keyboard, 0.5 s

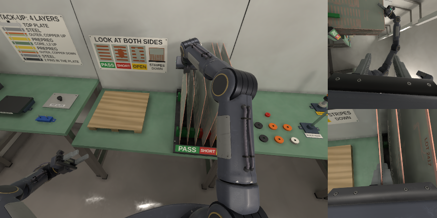R 122 504 750, 5 86 51, 100 0 -10, 2. L -394 707 357, 88 -39 27, -37 -92 -12, 52. Base. Head -14 47. Camera 924, 0 73 68, 100 0 0

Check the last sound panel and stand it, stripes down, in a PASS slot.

R> a1 f2 z22
